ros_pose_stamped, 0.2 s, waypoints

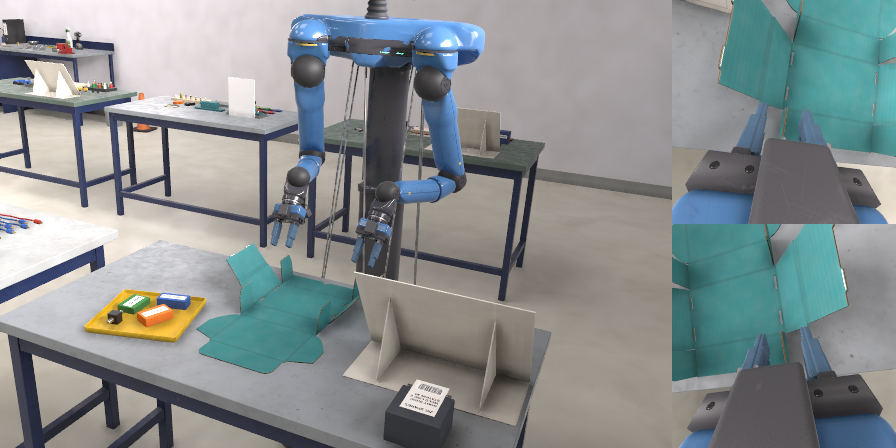R 368 -145 129, 59 7 -80, 0 -100 -8, 44. L 368 137 129, 59 -7 -81, -1 -100 8, 43. Base. Camera 2029 812 894, -85 -40 -34, -43 90 4
right_pose: {position: {x: 0.3678, y: -0.1449, z: 0.1295}, orientation: {x: -0.950, y: 0.011, z: -0.310, w: 0.039}}
right_gripper: {position: 0.0435}
left_pose: {position: {x: 0.3680, y: 0.1371, z: 0.1288}, orientation: {x: 0.950, y: 0.009, z: 0.309, w: 0.041}}
left_gripper: {position: 0.0435}
base: {forward: 0.0000, left: 0.0000, turn_left: 0.000}

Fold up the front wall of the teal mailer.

right_pose: {position: {x: 0.3448, y: -0.1262, z: 0.0825}, orientation: {x: -0.934, y: 0.004, z: -0.358, w: 0.010}}
left_pose: {position: {x: 0.3435, y: 0.1189, z: 0.0820}, orientation: {x: 0.934, y: 0.007, z: 0.358, w: 0.012}}
base: {forward: 0.0000, left: 0.0005, turn_left: 0.000}
